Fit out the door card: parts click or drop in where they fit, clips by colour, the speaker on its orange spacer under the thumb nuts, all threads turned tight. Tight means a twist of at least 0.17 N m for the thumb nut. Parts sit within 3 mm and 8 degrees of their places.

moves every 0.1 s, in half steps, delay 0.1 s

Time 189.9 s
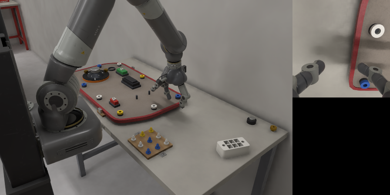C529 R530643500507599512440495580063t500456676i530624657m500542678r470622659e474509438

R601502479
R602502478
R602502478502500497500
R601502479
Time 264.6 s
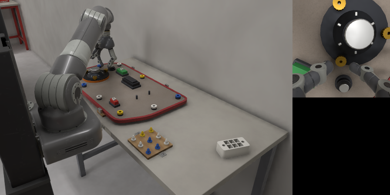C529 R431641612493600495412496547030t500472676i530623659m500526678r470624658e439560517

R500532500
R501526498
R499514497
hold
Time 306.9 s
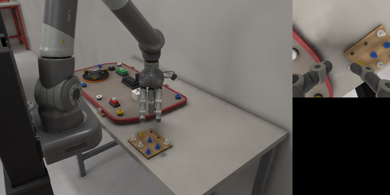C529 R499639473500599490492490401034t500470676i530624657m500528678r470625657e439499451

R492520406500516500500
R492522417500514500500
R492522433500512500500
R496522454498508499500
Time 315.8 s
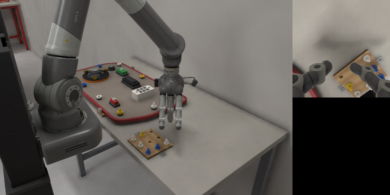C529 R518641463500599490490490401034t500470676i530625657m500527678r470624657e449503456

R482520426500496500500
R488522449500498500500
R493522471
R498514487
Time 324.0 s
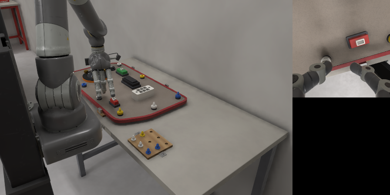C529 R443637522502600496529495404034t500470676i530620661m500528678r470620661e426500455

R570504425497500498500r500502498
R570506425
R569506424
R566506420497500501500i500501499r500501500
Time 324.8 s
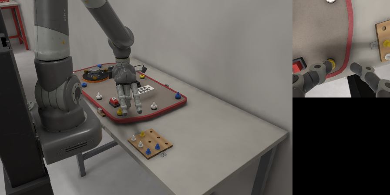C529 R473639487502600494528493404034t500470676i530623658m500528678r470625656e432496439

R559506416497500498500i500502498
R559506416
R557506415
R555508412497500498500
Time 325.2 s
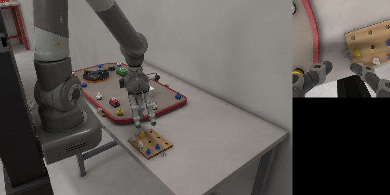C529 R486640468502600493528493404034t500470676i530623659m500528678r470625657e434496435

R554510413
R552512417
R546516427497500498500e527506529
R537518438
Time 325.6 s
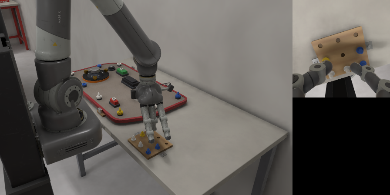C529 R498642449502600492529492405034t500470676i530623659m500528678r470625657e438497436

R527520460
R517522475
R509514489
hold
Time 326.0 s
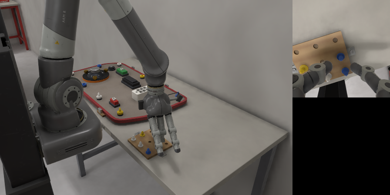C529 R504647439502600491528491405034t500470676i530623659m500528678r470625657e444498442

hold
hold
R499510502t500504500i500502498m500496500
R497522501t500505500m500495500
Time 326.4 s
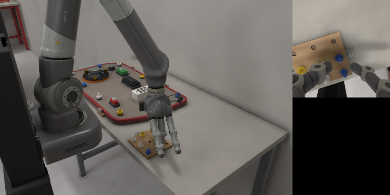C529 R504647439503600491528490405034t500470676i530623659m500528678r470625657e445499443

R500526500498502499500t500505500m500495500
R500524500t500505500m500495500
R500518500500500500500t500505500m500495500
R500514500t500505500m500495500
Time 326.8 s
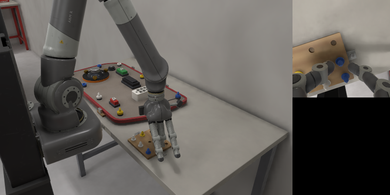C529 R504653439503599490528490404024t500476676i530622659m500523678r470625657e449501447

R500508500t500505500m500495500
R500504500t500505500m500495500
R500502500t500505500m500495500
Rt500505500m500495500
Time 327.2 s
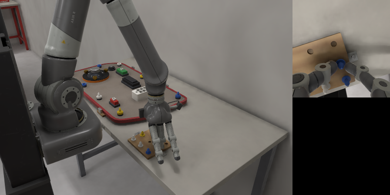C529 R504655439503599490528490405012t500481676i530622659m500517678r470625657e451501449

Rt500505500m500495500
Rt500503499i500502498m500494498r500499501
Rt500506497i500498501m500488494r500496504
Rt500509495i500494505m500483491r500491507
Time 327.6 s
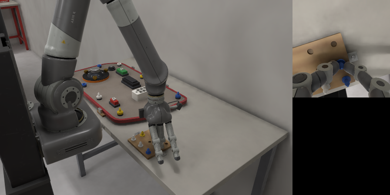C529 R504655439503599490528490405007t500484676i530622660m500514679r470625657e451501449

Ri500492506m500484493r500491507
R500498500t500511496i500494505r500492506
R500484500i500496503r500492506
R499468502i500498501r500492505
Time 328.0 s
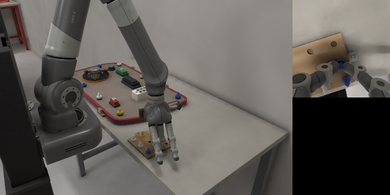C529 R504655439503599490528490405005t500484675i530611668m500513678r470615664e451501449

R492452509i500498501m500484493r500492505
R484440523500498500500r500492505
R470440545500496500500i500496502r500492505
R456448565499496502500i500495503r500492504
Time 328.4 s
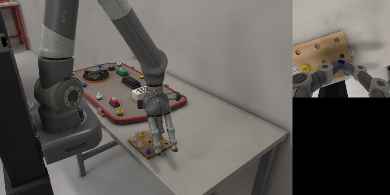C529 R502645441503600491528490405005t500485676i530608670m500513678r470606671e441497440

R448464579499494502500
R444480586499494502500i500495503
R442492589499494502500r500496502
R440498590501494503500
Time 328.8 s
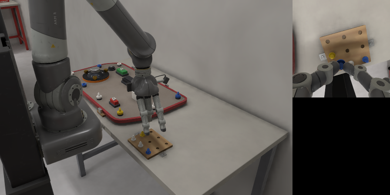C529 R492636458504599490532489406005t500485676i530603673m500513678r470598675e432495428

R438500589501494503500
R439500587502494501500
R441500588502492501500
R438502589502492501500
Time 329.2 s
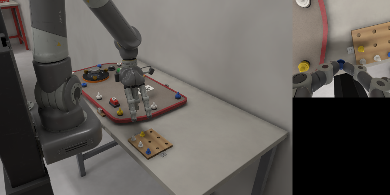C529 R479636477504599490536489408005t500485676i530601674m500513678r470595677e431496433

R436502588503494502500
R437500586502494504500
R437500586501494503500
R434502587502494501500
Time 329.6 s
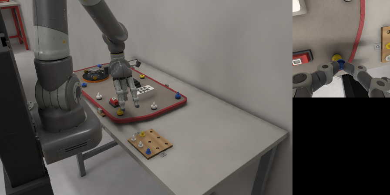C529 R465636497505599490541489410005t500485676i530601674m500513678r470594677e430497442

R433502586502494501500
R435500582502492501500
R435500582502492501500e478516552
R432500583501494503500
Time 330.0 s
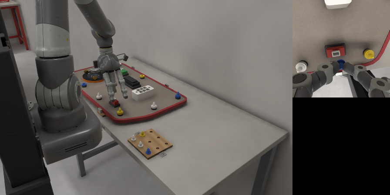C529 R451636516505599490546489412005t500485676i530601674m500513678r470594677e427499454

R430500582501494503500
R434502580502492501500
R434502580502492501500
R432500579502494501500
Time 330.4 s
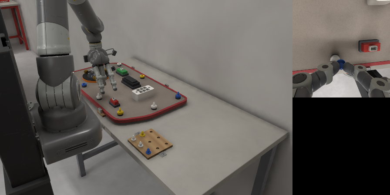C529 R436636535505599490551489414005t500485676i530601674m500513678r470594677e422504466

R432500579502494501500
R430500578502494501500
R430506578502492501500
R432512574502492501500
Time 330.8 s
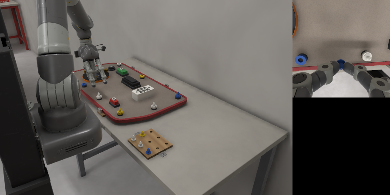C529 R420636552506599490555489417005t500485676i530601674m500513678r470594677e416510478

R440518565502494501500
R454524552
R472528533502498501500
R487528515
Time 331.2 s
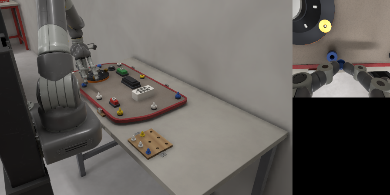C529 R407640567506599490558489419005t500485676i530601674m500513678r470594677e411520490

R497516505
R500504500
hold
hold
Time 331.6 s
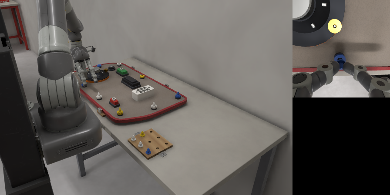C529 R405644569506599491559489420005t500485676i530601674m500513678r470594677e410522492

R501504498504500500500t500513494i500500499m500481491r500501499
R501510498508500502500t500520490i500501499m500470485r500503498
R499514497t500523489i500499500m500466482r500502499
R501516498i500496502r500501500
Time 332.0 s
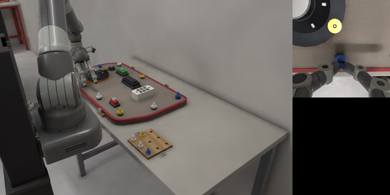C529 R405645569505600494559492419004t500485675i530600674m500513678r470595676e410521491

R499518502t500522489m500466481r500499501
R500518500i500496502
R500518500
R501524498
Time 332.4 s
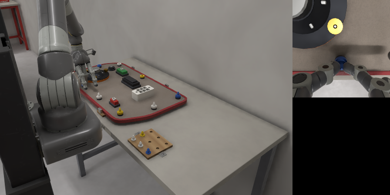C529 R405648569505600495559493419004t500486675i530597676m500513677r470596676e410522493

hold
R501518498
R501506498
R501492498
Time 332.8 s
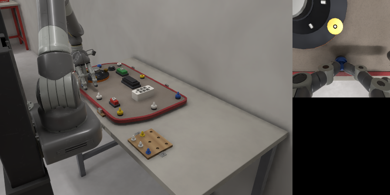C529 R405648569505600495559493419004t500486674i530596676m500513677r470595676e410523493

R501492498
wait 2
Rt500511495m500482492
R500496500t500501500m500499500
Rt500499500m500501500
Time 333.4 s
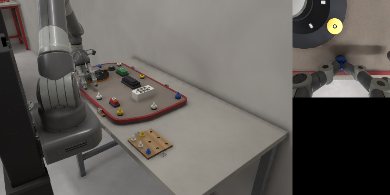C529 R405648569505600494559493419005t500485675i530596676m500513678r470595676e410522492

R500494500t500498500m500502500
R501482498t500497499m500503499
R503468495t500492499i500508496m500508499r500508496
R515460478500506500500t500487500i500517490m500512500r500517491
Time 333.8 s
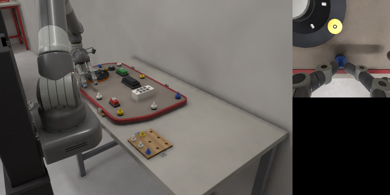C529 R405645569505600495559493419011t500482675i530596676m500516678r470595676e410521491

R529460461500510500500i500521487r500517490
R544466442498514499500i500516489r500514490
R555476428497520501500i500513490r500507494
R561488422497522501500i500509493r500508494
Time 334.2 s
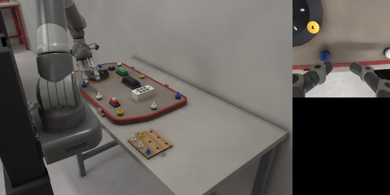C529 R413637559505600494551493414033t500471675i530617663m500527678r470611668e413514483

R564494419498522499500
R563498418498522499500r500507494
R563500418498522499500r500505496
R563500418498522499500r500505496
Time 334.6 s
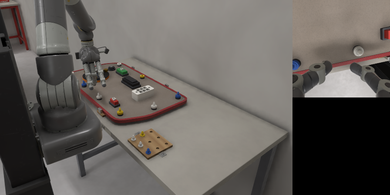C529 R427636541503600494535493407034t500470676i530624657m500527678r470617664e418506470

R563500418497522501500
R563500418497522501500r500505496
R564500419498522499500r500504496
R563498418497522498500
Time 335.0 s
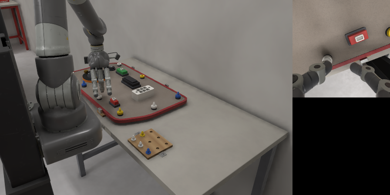C529 R441636522501600493519493402034t500470676i530624657m500527678r470622660e423500458

R563498418497522498500
R563500418498522499500
R562500420498522499500
R562500420498522499500
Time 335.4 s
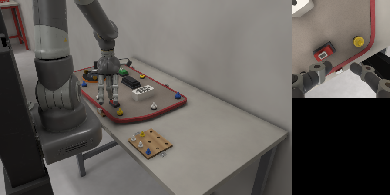C529 R455636504500600492502492400034t500470676i530624657m500527678r470624657e428497446

R563500418497522501500i500500499
R564500419497522501500
R564500419497522498500i500501499
R563502418497522498500i500503497
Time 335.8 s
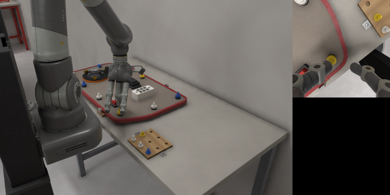C529 R469636486498600492484492402034t500470676i530621660m500527678r470624657e430496436

R563504421498522499500i500503497
R563512421498522499500i500505496
R561520424497520498500i500503497
R549532438497516498500
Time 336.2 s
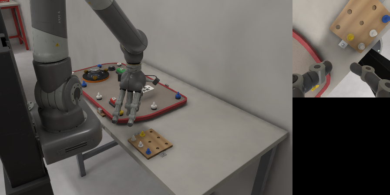C529 R482638468496600492468491406034t500470676i530621660m500527678r470624657e432496432

R536540456498512499500i500504496
R524540474498508499500
R511532488i500505496
R503518495i500505496
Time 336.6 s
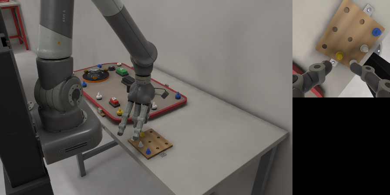C529 R489646459495600491460490409034t500470676i530621660m500528678r470624657e438497442

Re498502512
R500500500i500501499
Ri500501499
R500502500t500503500i500501499m500496500
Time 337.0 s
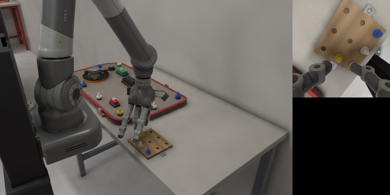C529 R489648459496600491460490409034t500470676i530624658m500528678r470624657e438498445

R499510502t500504500
R501520503m500496500
R501524503t500504500m500495500
R500524500t500504500
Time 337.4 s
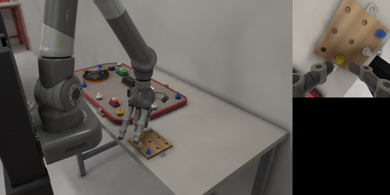C529 R489651459496599491460490409027t500473675i530623659m500524678r470624657e440499449

R501520498t500504500m500496500
R500514500t500504500m500495500
R500508500t500504500
R500504500t500504500m500495500
